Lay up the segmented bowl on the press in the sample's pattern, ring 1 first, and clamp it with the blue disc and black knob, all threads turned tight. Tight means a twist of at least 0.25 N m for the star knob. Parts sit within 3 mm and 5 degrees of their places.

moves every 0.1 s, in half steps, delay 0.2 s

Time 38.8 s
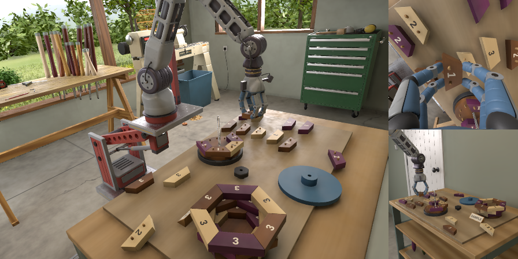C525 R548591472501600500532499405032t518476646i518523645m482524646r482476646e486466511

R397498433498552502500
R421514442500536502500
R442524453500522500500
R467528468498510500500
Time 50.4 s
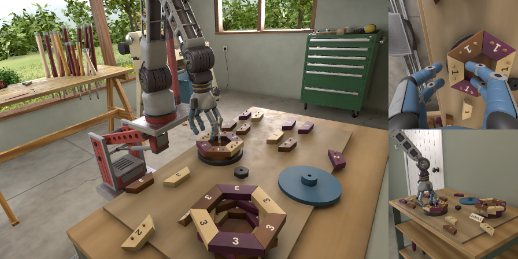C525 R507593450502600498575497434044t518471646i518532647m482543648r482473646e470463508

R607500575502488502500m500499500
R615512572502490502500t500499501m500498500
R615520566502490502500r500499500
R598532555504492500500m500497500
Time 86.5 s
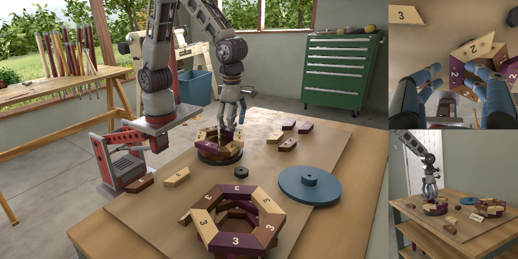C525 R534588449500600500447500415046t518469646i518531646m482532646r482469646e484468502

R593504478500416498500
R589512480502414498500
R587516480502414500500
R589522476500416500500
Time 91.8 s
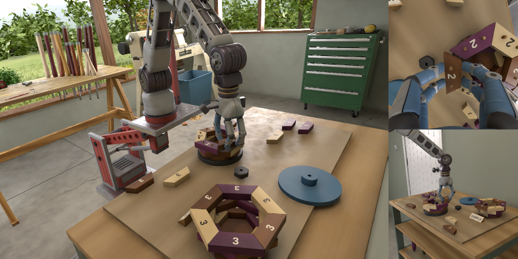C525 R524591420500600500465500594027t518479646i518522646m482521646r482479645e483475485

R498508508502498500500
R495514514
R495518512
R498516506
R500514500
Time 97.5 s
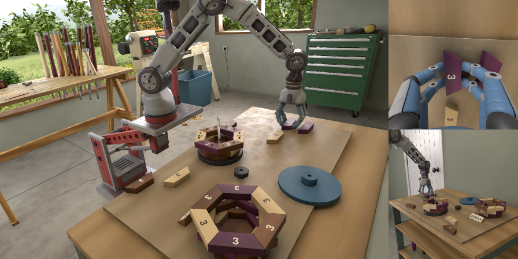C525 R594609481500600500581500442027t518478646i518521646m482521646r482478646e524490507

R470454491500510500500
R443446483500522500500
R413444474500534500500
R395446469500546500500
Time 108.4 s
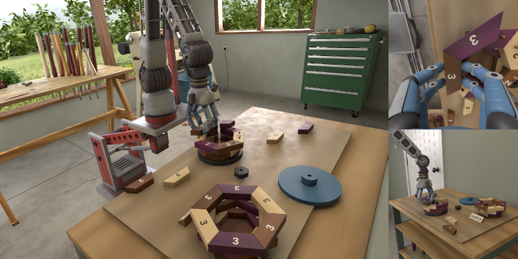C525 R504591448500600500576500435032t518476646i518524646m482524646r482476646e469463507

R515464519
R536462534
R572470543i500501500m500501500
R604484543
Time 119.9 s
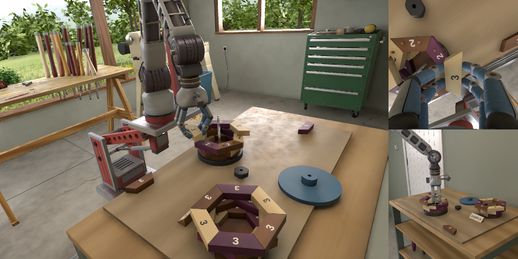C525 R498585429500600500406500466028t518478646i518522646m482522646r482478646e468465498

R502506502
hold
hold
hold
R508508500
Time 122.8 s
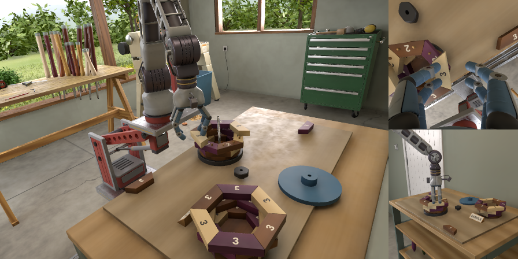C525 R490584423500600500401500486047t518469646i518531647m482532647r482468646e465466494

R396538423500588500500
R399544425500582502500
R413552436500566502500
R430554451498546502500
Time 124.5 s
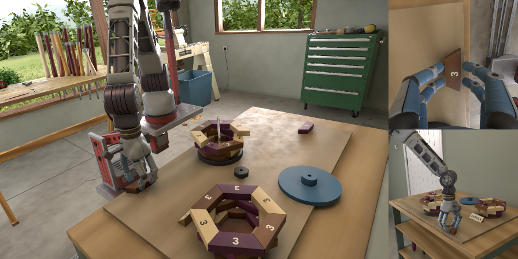C525 R455608398500600500427500569031t518477646i518524647m482524647r482476646e454481467

Rt500508498i500488497m500489497r500511497
Rt500512496i500482494m500483494r500517494
Rm500484494
R502496498t500510497i500486495m500486495r500514496
R504484498500498500500t500509497i500487495m500488496r500512496
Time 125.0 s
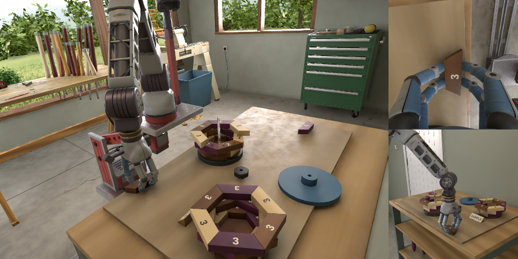C525 R455609398500600500427500569027t518479646i518522646m482521646r482478646e454482467

R510468496500492500500t500508497i500488496m500489496r500511497
R534456496500470500500m500490497
R560452493500444500500i500489497
R574456498500424500500i500488496m500489496
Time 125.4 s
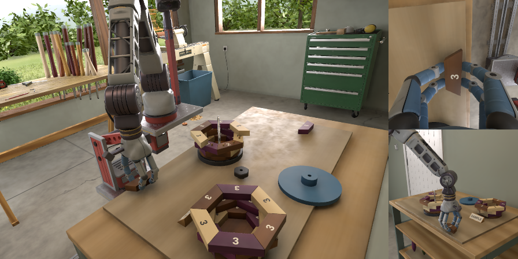C525 R457605398500600500424500566027t518478646i518522646m482521646r482478646e455480469

R578464502500412500500t500509497i500487496m500488496r500513496
R576470506500408500500
R572472509500406498500
R566476509500406498500
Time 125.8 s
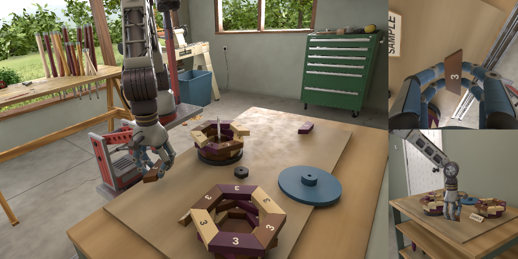C525 R472596397500600500401500515027t518479646i518522646m482521646r482478646e462478473

R564478511500406500500
R561480513500406500500
R561480515500406498500
R561480515502406498500
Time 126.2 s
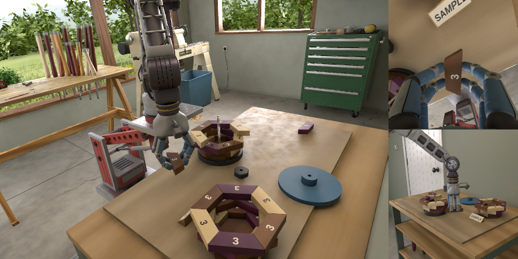C525 R486591399500600499413499450027t518479646i518522646m482521646r482478646e468476476

R561480517500406500500
R561482519500406500500
R561482521500406498500
R563484521502406498500
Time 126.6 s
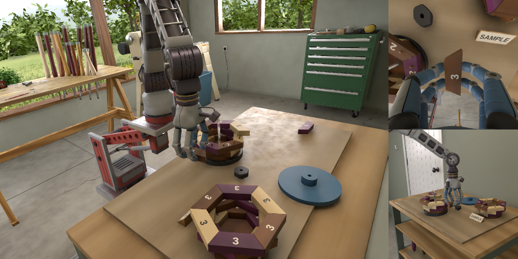C525 R499587403500600499464499407027t518479646i518522646m482521646r482478646e473475479

R567484525500406498500
R573486531500406500500
R576484538500408500500
R582486546500418500500
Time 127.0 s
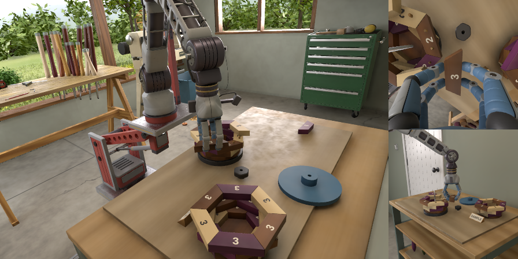C525 R512584408500600500530500405027t518479646i518522646m482521646r482478646e478475482

R582492552500432498500
R567504555500460498500
R546516552
R522522537500498500500
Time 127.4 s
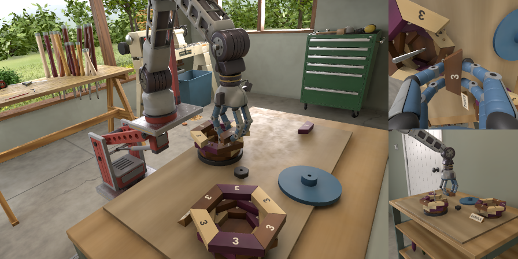C525 R529582417500600499575499434027t518479646i518522646m482521646r482478646e484474487

R505524520
R498516508
hold
hold
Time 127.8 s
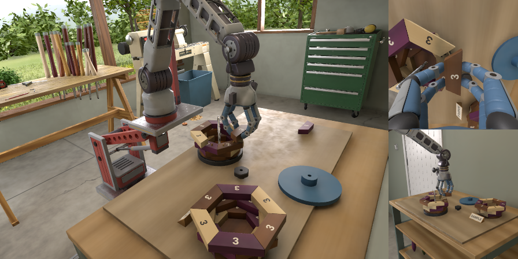C525 R533586424500600499577499436027t518479646i518522646m482521646r482478646e486474489

hold
hold
R494510504502498500500
R490518506
R492520506
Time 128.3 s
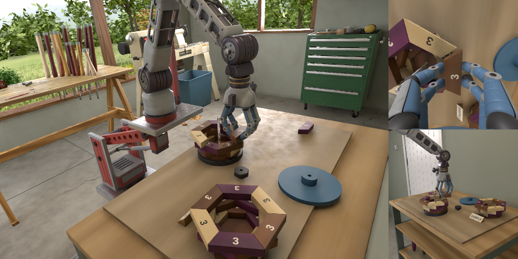C525 R533587424500600500577500436027t518479646i518522646m482521646r482478646e486474489

R496516504
R498514500
R500514500
hold
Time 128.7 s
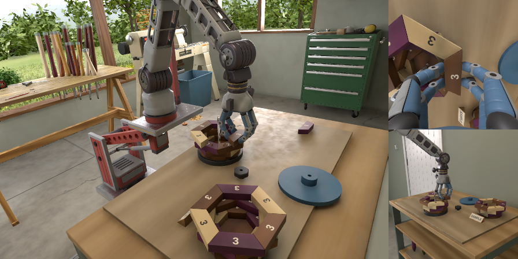C525 R532591425500600500577500437027t518479646i518522646m482521646r482478646e486475488

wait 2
R500502500t500507498i500490497m500491498r500510498
Rt500502499i500496499m500497499r500503499
Rt500499500i500501500m500501500r500499500
hold
R500500500t500499500i500501500m500501500
R500498500i500501500r500499500
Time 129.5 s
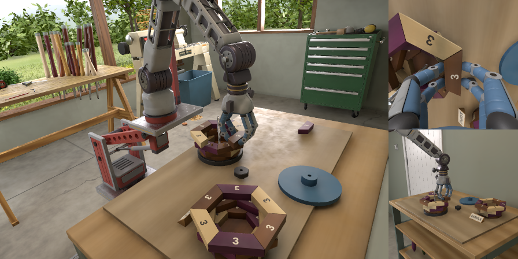C525 R532591425500600500577500437030t518477646i518523646m482522646r482476646e486475487

R500486500t500497500i500503500m500503500r500497500
R506474500t500494500i500507500m500507500r500493500
R526464507t500493500i500507500m500508500r500493500
R549466518
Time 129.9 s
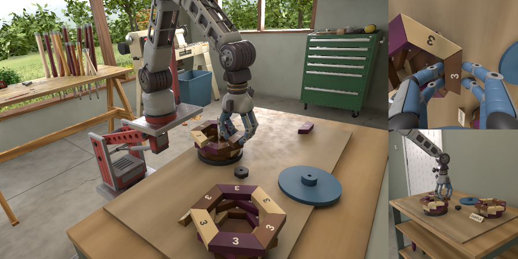C525 R532589425500600500577500437037t518474646i518526646m482526646r482473646e486474488

R578476536t500497500i500503500
R600488553
R613500567500502502500
R617508572
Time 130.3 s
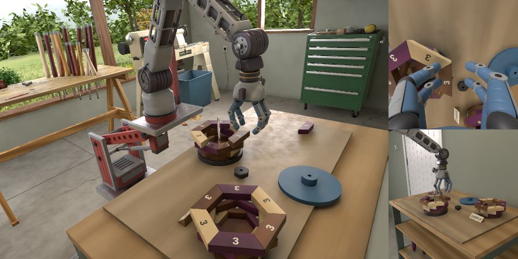C525 R547584432500600500577500437047t518468646i518532646m482531646r482468646e491475492

R621516574500502500500
R619518574502502498500
R617522576502502498500
R617526576500502498500
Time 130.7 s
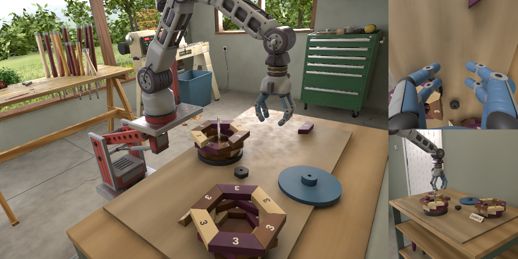C525 R571586447499600500576501435048t518468646i518532646m482532646r482468646e505480496

R615530576
R611536571500502500500
R597542563
R580544552500502498500
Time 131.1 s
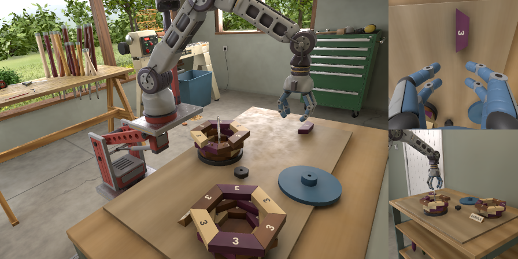C525 R595592462499600500575501434048t518468646i518532646m482532646r482468646e520489500

R549538532
R523534515
R506520502
hold
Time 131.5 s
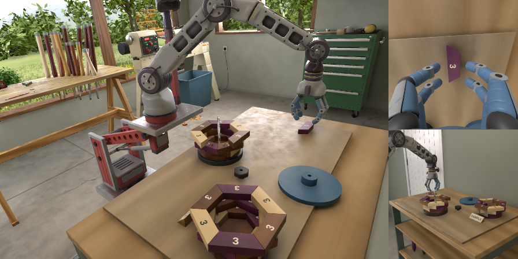C525 R607600470500600500575500434048t518468646i518532646m482532646r482468646e529497502

hold
R500500500
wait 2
R500516500t500503500i500497500m500497500r500503500
R502532500t500506500i500493500m500493500r500506500
R502540502t500509500i500490500m500490500r500509500
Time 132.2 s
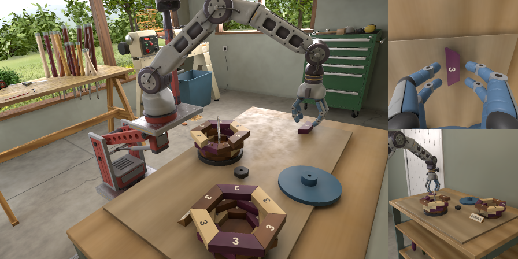C525 R607601470500600500575500434048t518468646i518532646m482532646r482468646e529498502

R500534502t500502500i500496500m500497500r500503500
R500520500t500506499i500491498m500491498r500509498
Rt500502500i500498500m500499500r500501500
R500500500t501500500
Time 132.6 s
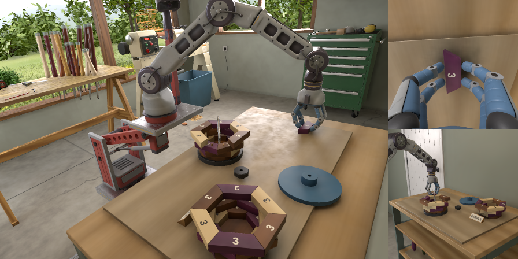C525 R607609470500600500575500434033t518475646i518524646m482524646r482475646e531501501

Rt500503499i500493498m500494499r500506499
Rt500509497i500486495m500486496r500514496
R500498500t500512496i500483494m500483494r500517494
R498482500
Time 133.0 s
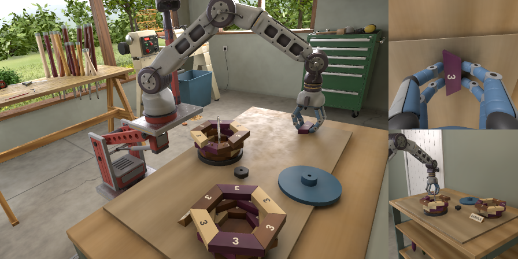C525 R608609470500600500575500434029t518477646i518521646m482522646r482477646e531501501

R494464496500496500500
R473446483500484500500
R448440465500470500500t500510497
R418438450500452500500
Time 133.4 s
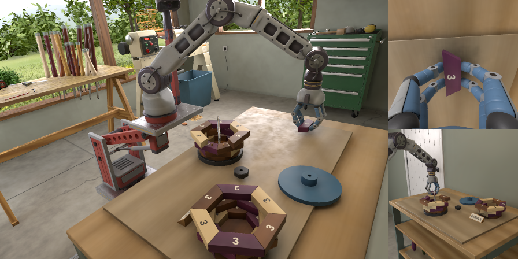C525 R607604469500600500576500436027t518478646i518521646m482521646r482478646e528497502

R401448439500438502500
R391454433500426500500
R389462431502420500500
R387466431502414500500
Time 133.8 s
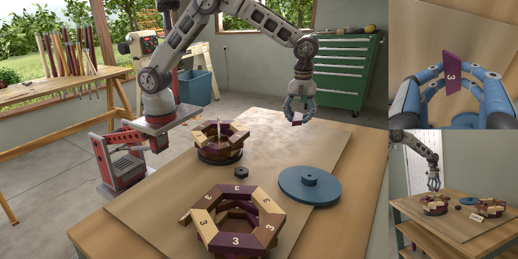C525 R589592459500600500595500467027t518478646i518521646m482521646r482478646e514485499

R389472431500410502500
R389474431500410500500
R389476431500410500500
R385478430500410500500
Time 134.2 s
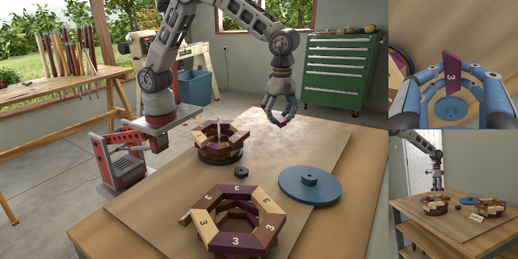C525 R566586444500600500596500528027t518478646i518520646m482521646r482478646e499477495

R385482430500412502500
R385486430500416502500
R387490433500424500500
R395494439500438500500
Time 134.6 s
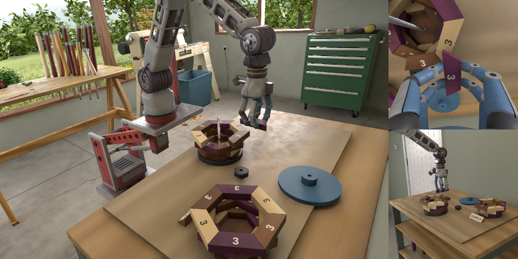C525 R542582430500600500561500579027t518478646i518520646m482521646r482478646e487473492

R404502449500450500500
R426514462500466502500
R445520475498478502500
R470524491
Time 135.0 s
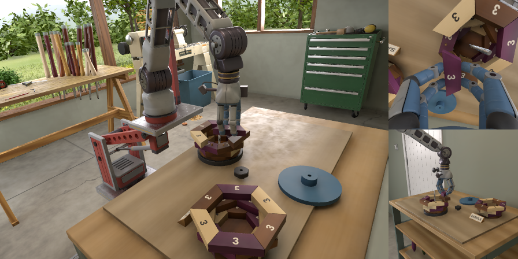C525 R520581419500600501523499597027t518478646i518520646m482521646r482478646e479472488

R486522503500496500500
hold
R500504502
hold
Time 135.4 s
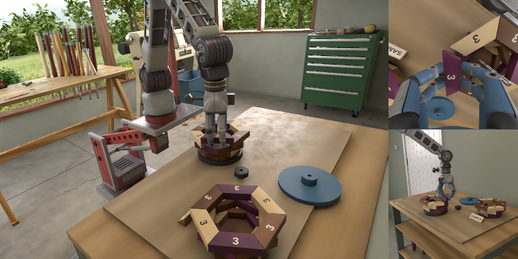C525 R514586417500600500516500599027t518478646i518521646m482521646r482478646e478472486

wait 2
R502510508498502500500
R501520516498504500500
R501520514
R500516506
